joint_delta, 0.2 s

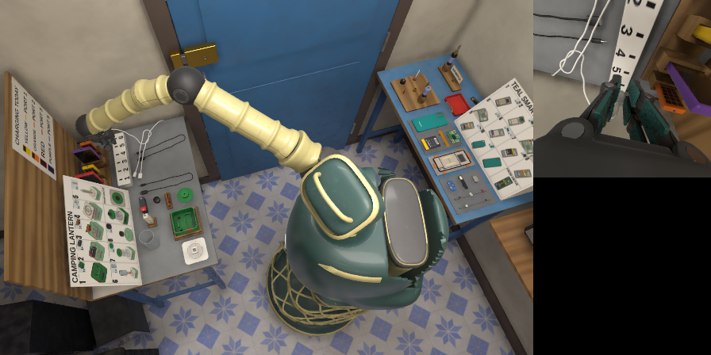R joints 123 20 7 69 -44 -52 88, 938 -485 961, 10 -32 -94, 96 26 1, 15. Torso joints 635. Base. Camera 252 319 2322, 1 -41 -91, -100 1 -1

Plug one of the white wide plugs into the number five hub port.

R494498504492498498486485 B500500500
